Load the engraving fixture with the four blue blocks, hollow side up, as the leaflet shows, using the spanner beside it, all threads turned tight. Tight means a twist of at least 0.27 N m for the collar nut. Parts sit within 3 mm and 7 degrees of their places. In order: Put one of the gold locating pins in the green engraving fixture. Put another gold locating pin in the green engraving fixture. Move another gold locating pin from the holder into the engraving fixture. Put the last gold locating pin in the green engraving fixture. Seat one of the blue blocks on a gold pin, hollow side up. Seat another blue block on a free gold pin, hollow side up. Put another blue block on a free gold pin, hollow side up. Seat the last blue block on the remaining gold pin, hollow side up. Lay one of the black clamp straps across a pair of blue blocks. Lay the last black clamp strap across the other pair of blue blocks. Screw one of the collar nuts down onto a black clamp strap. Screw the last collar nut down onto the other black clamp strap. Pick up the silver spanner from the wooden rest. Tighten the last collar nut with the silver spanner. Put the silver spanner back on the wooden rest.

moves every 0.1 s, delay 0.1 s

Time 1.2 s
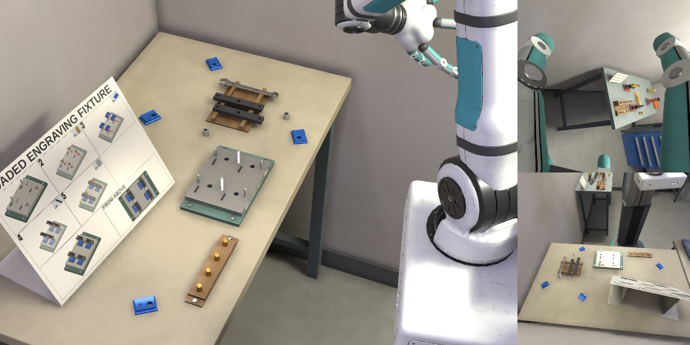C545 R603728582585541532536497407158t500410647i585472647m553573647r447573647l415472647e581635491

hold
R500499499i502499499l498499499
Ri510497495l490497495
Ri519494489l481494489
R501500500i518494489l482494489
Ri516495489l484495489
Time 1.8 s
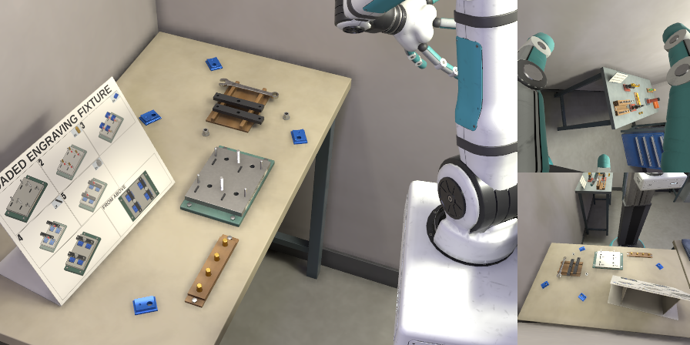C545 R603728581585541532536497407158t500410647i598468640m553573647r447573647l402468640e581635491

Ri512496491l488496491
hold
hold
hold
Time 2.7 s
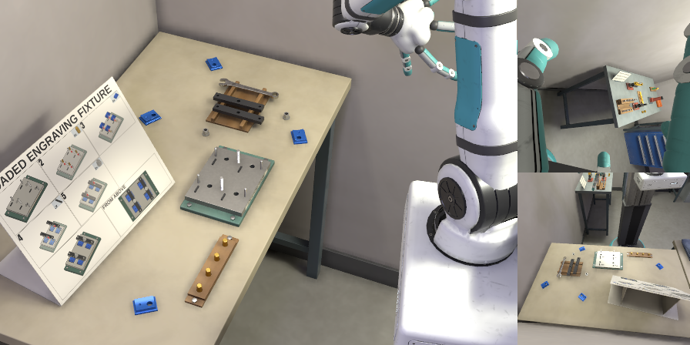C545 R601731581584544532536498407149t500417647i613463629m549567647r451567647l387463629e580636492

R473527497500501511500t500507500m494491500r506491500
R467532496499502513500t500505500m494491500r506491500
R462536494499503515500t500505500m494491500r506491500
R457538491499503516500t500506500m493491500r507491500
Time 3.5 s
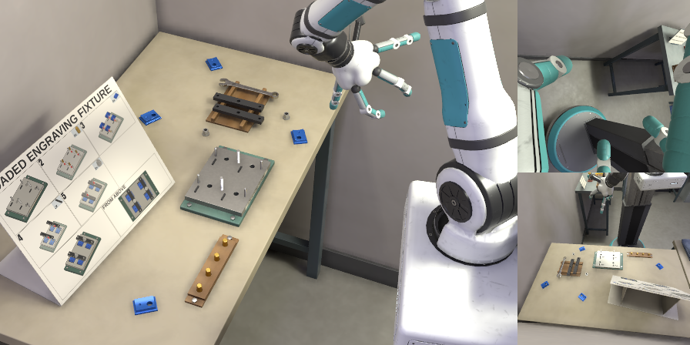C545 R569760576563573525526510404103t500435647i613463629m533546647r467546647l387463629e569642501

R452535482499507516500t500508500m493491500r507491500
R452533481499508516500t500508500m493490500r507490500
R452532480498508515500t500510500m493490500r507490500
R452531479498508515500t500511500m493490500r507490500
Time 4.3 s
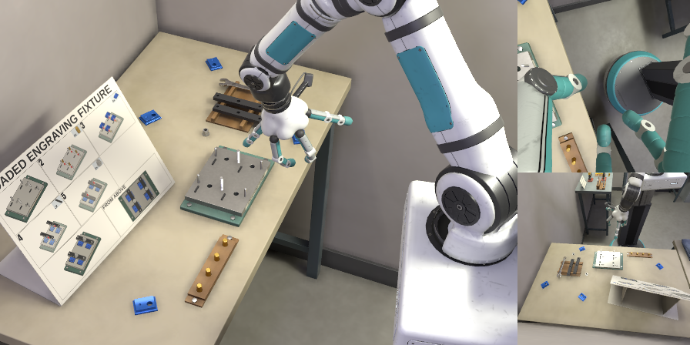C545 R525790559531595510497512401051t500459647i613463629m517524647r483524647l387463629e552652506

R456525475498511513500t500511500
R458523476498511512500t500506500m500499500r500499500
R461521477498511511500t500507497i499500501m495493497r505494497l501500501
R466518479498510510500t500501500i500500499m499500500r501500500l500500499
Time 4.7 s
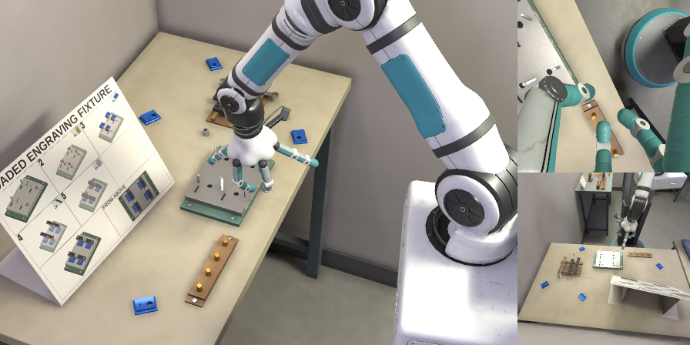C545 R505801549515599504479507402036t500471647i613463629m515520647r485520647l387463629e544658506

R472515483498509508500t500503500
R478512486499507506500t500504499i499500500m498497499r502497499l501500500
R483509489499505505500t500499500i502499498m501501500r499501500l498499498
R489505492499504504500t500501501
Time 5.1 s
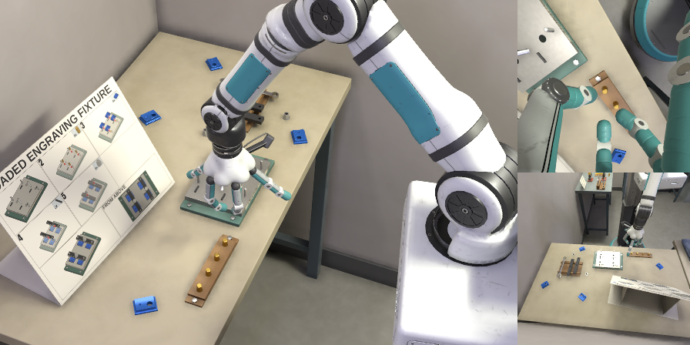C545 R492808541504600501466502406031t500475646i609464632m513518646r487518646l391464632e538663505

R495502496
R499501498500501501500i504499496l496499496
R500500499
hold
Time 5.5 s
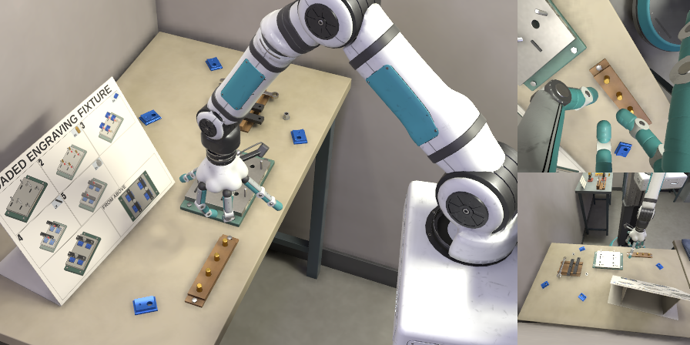C545 R488810539501600500462501407032t500476647i610464631m514519646r486519646l389464631e536664505

hold
Ri504499497
hold
R502498500i502500498
hold
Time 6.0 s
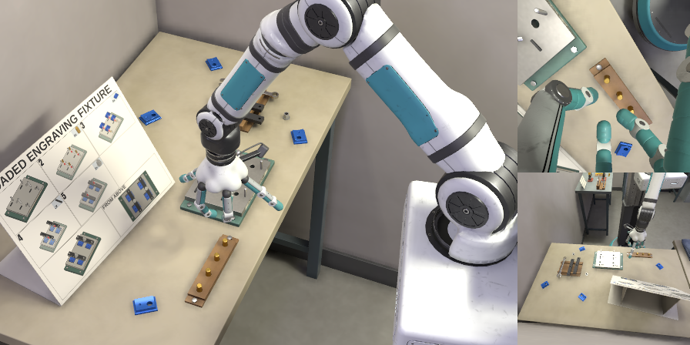C545 R488810539500600500462500407032t500476647i613463629m514519646r486519646l390464631e536664505

hold
hold
R501503499
R502509498
R502519498
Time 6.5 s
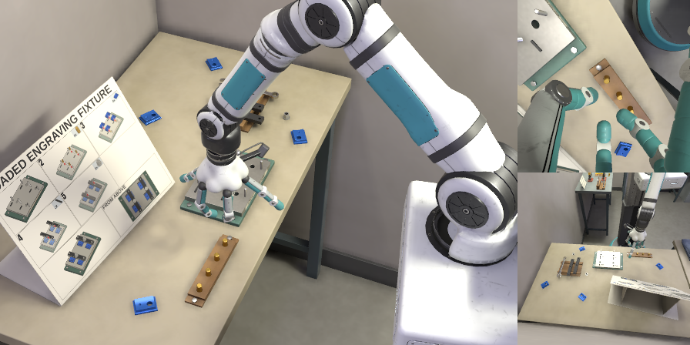C545 R488811539500600500462500407032t500476647i613464629m514519646r486519646l390464631e536664505

R501527497499500501500
R501530497
R501527498
R501518498
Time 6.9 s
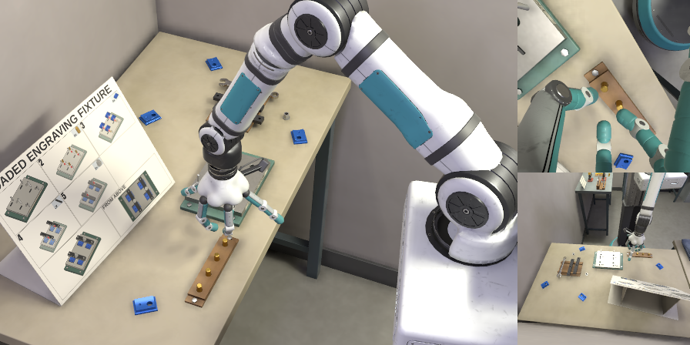C545 R488821538500600499462499407032t500476647i613464629m514519646r486519646l390464631e532671508

R502509499
R501503500
R501500500
hold
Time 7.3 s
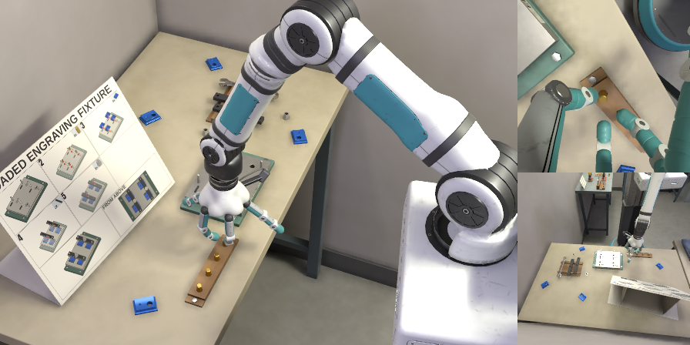C545 R488827537500600499462499407032t500476647i613464629m514519646r486519646l390464631e530675509

hold
R501503500500499500500t500502500m499499500r501499500l498499498
R501508500t500505500m497496500r503496500
R501512500t500509500m495493500r505493500
R501513500t500510500m494491500r506491500
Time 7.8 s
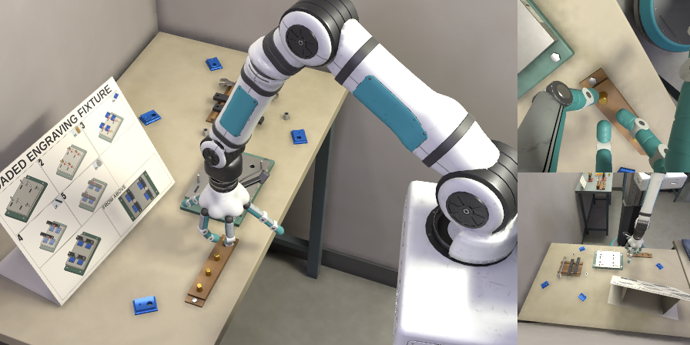C545 R488829537500600499463499407029t500478647i613464629m513518647r487519647l390464631e529677510

R501512500501500500500t500502499m499499499r501499499l498500498
R501510499t500505498i498500502m497496498r503496498l499500499
R500505499t500503500i500499500m498498500r501498500l498500498
Rr502497501
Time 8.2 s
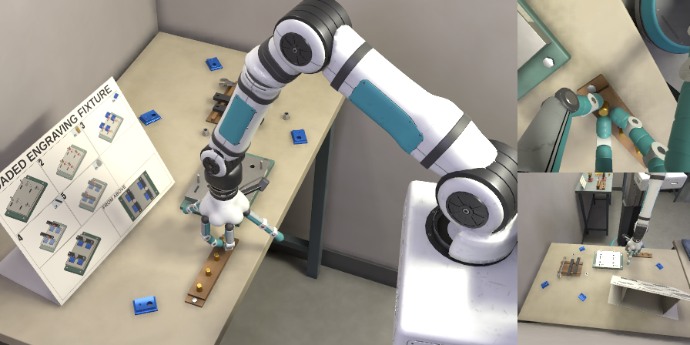C545 R489834537500600500463500407014t500485646i613464629m509512646r491513646l390464632e527681511

Rt500502501m498497501r502497501
Rt500501499i500501500m500499499r501499499
Rt500504497i498501502m498497497r502497497l499499499
R501500500t500508495i494502505m496495496r504495496l502501502
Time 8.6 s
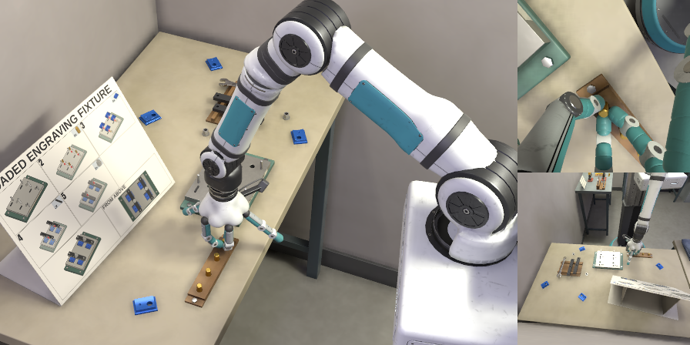C545 R488834537500600500463500407009t500488647i613463629m508510647r492511647l390465632e527681511

Ri494502505m496495496l505502504
Ri494502505r504495497l507502506
Ri494502505l507502505
Ri494502505l506502505
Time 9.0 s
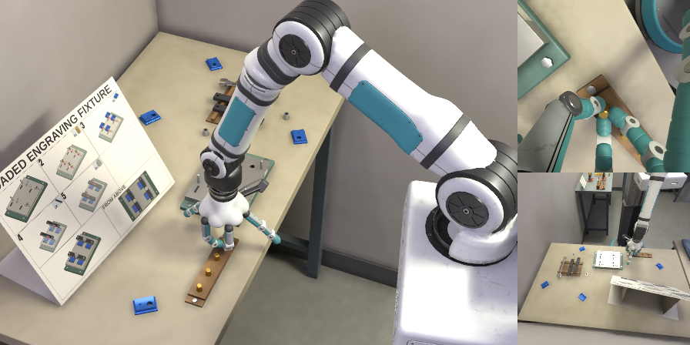C545 R488835537500600500463500407008t500489646i607465634m507510646r493510646l395466636e527681511

R501498500i494502504l505502503
R501495500i494502504l505502503
R501490500i494502504m496495497
R502483505i493502504l505501503
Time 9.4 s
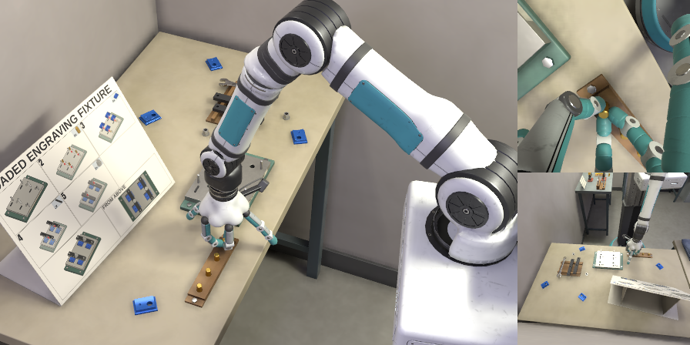C545 R488834537500600500463500407007t500489646i600468640m507510646r493510646l402468641e527681510

R503478513
R505478530
R507480546i497501502l502501501
R509482554
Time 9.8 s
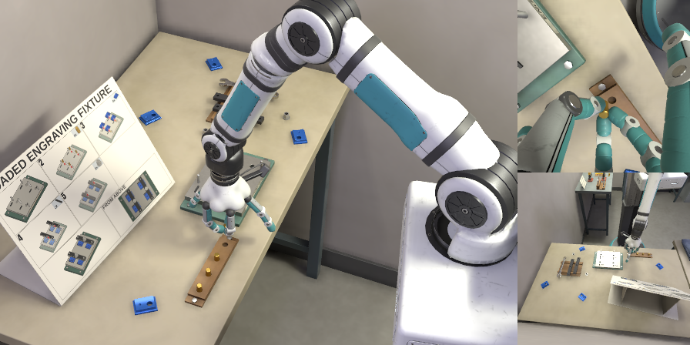C545 R489826544500600500463500407008t500489646i593469643m507510646r493510646l406469643e532676512

R509483554
R508486550i499500500r504494496l501500500
R507492542
R504506525l502501501
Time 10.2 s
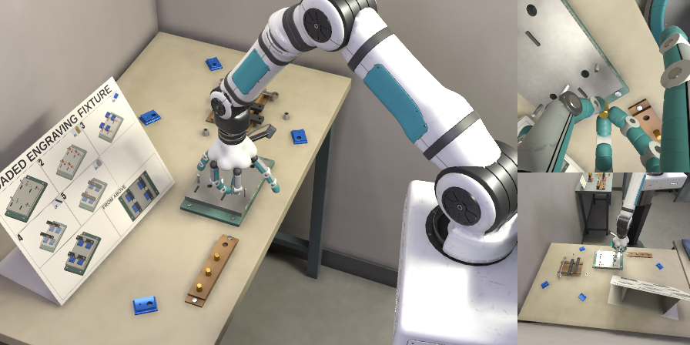C545 R493819567500600500463500407007t500489646i591470645m507510646r493510646l408470644e538677521

R502518509i499501500l503501501
R501521500
R500515499
R500507498
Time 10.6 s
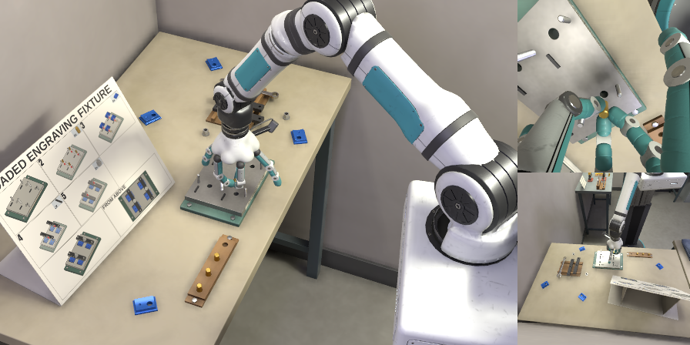C545 R494825574500600500463500407007t500489646i590471645m507510646r493510646l411471645e538684525

R501501498
hold
hold
hold
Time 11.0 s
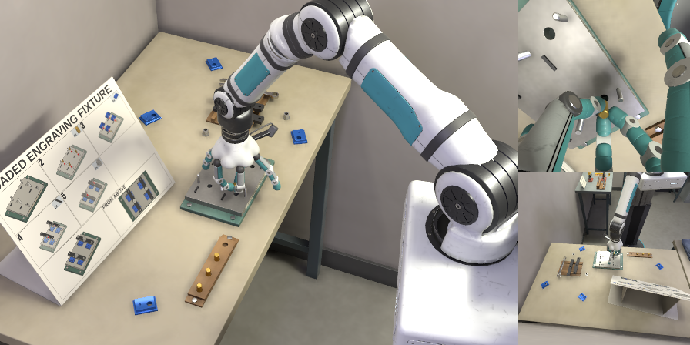C545 R494827573500600500463500407007t500489646i590471645m507510646r493510646l411471645e538686526

hold
hold
R500499499
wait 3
R501500499
R502502499
R502503499
R502504500
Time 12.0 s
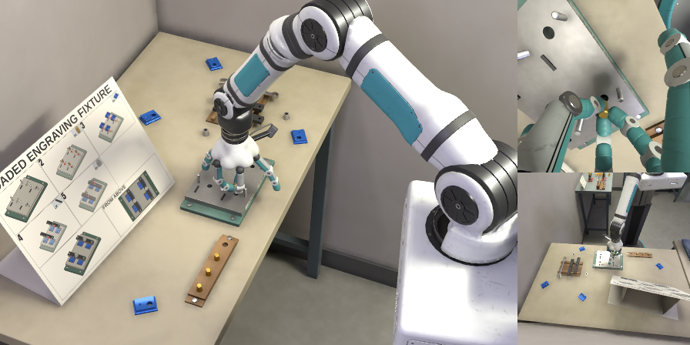C545 R494828573500600500463500407007t500489646i590471645m507510646r493510646l411471645e538686526

R501504500
R501505499
R501504499
R501504499
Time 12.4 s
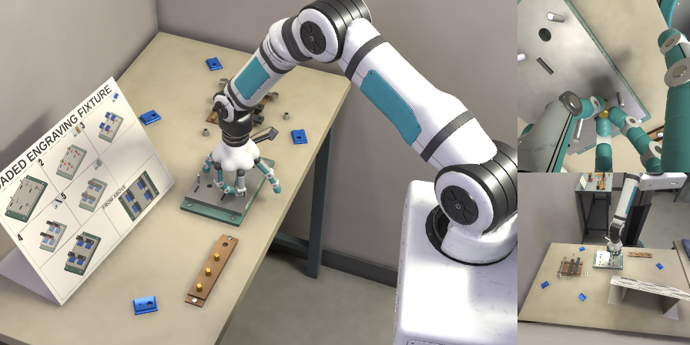C545 R494830574500600500463500407007t500489646i590471645m507510646r493510646l411471645e537688526

R501503499
hold
hold
Rt500505497i499500500m497497498r503496498
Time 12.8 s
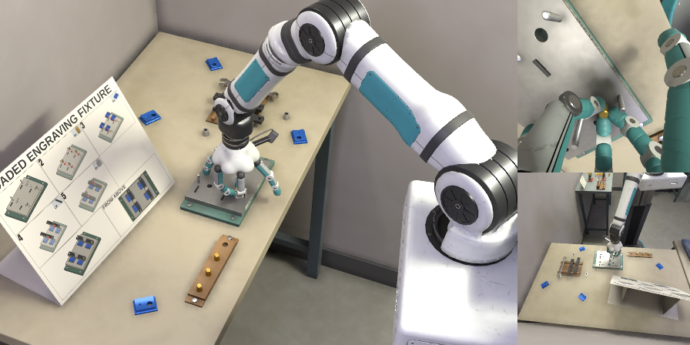C545 R494831573500600500463500407007t500489646i590471645m507510646r493510646l411471645e537689526

Rt500502499i499500500m499499499r501499499
Rt500499500i501500500m500501500r500501500
R501498499i501500500
Rt500499500m501501500r500501500
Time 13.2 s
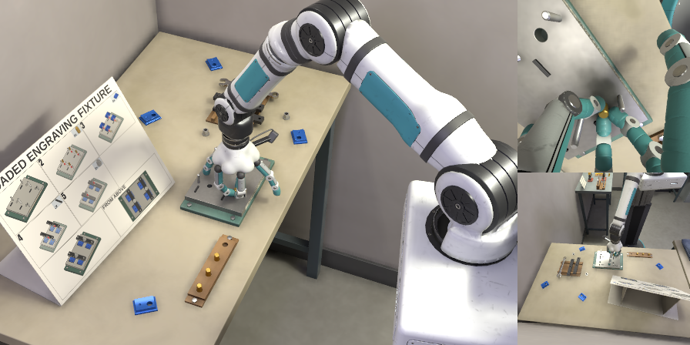C545 R494831573500600500463500407009t500488646i589471645m508510646r492511646l411471645e537689526

R500498500t500499500r499501500
R500497500t500497500m502502500r498502500
R501496499t500493500i507497496m504505500r496505500l492497496
R501493499t500490500i514495491m505508500r495507500l487496493
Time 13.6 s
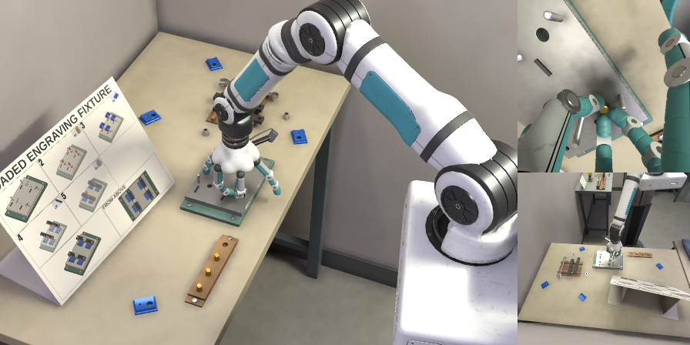C545 R494831574500600500463500407012t500487646i590471645m508512646r491512646l411471645e537688526

R501489498i516495490l487496492
R500484494i515495490m503504501l487496491
R498482486i510497492l489496491
R494486468i506498495
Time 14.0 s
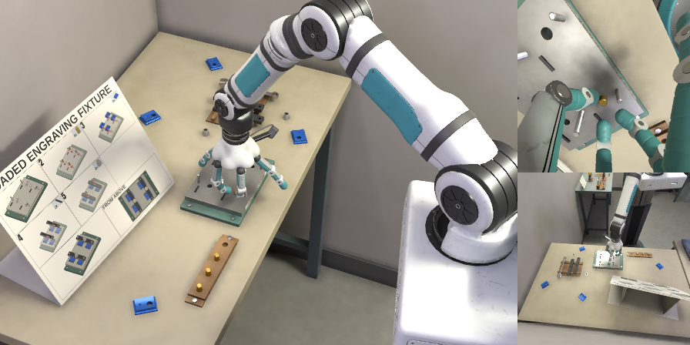C545 R494827573500600500463500407029t500477646i606466635m513519646r487518646l398467637e538685525

R491493451i503499497l494498495
R490496444i502499498l497499498
R490496443
R490496443i501500499l498500499
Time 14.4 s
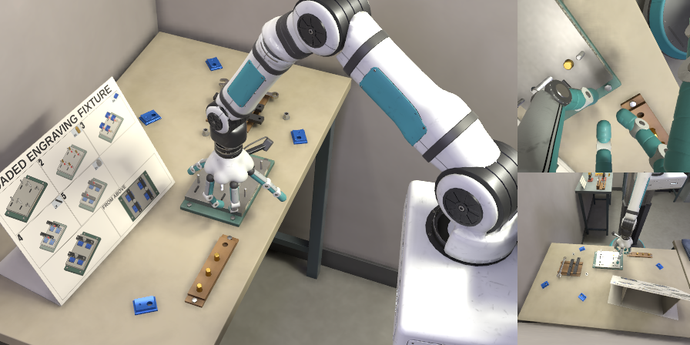C545 R490823555500600501463500407031t500477646i612464630m514519647r486519646l389464630e534677516

R490497445l499500499
R492501453
R493506464
R497510480
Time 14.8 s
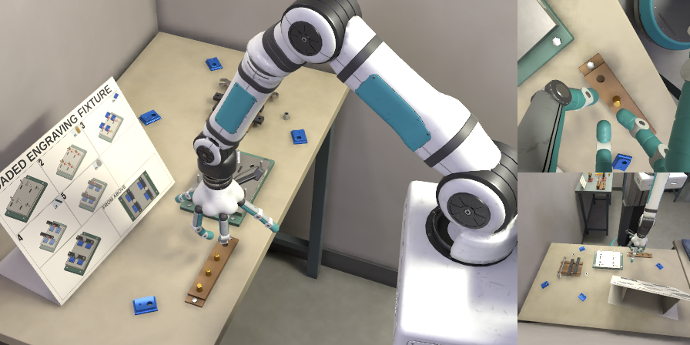C545 R485822532500600501463501407031t500477646i612464629m514519647r486519646l388464629e530672504

R500511494
R501506500
hold
R501499500
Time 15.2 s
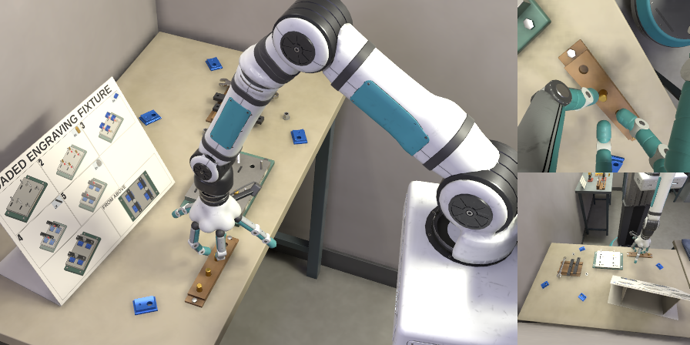C545 R484827527500600500463500407031t500477646i613464629m514519647r486519646l387463629e527674503

hold
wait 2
R501500501
hold
hold
